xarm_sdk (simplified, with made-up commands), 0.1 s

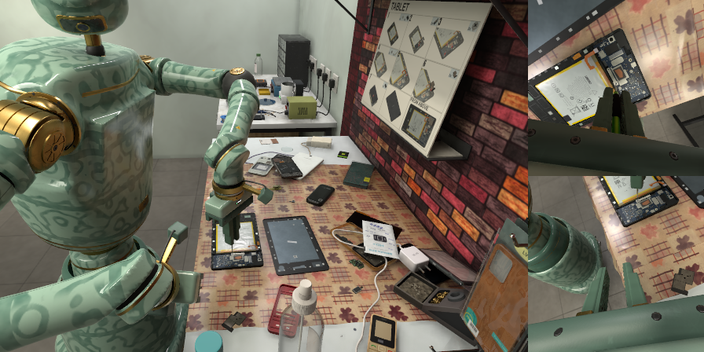R 361 -287 70, 0 68 -74, 100 0 0, 20. L 426 -123 60, 1 1 -100, -47 -88 -1, 10. Base. Camera 552 -714 553, -8 87 -48, 100 10 1
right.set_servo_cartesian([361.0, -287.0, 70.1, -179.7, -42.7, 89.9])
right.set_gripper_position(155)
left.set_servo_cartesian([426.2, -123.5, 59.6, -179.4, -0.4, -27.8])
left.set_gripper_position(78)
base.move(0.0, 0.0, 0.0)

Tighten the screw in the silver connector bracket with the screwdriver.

right.set_servo_cartesian([361.0, -286.9, 70.1, -179.7, -42.7, 89.9])
left.set_servo_cartesian([425.5, -123.6, 52.1, -179.4, -0.4, -29.8])
left.set_gripper_position(0)
base.move(0.0, -0.1, 0.0)
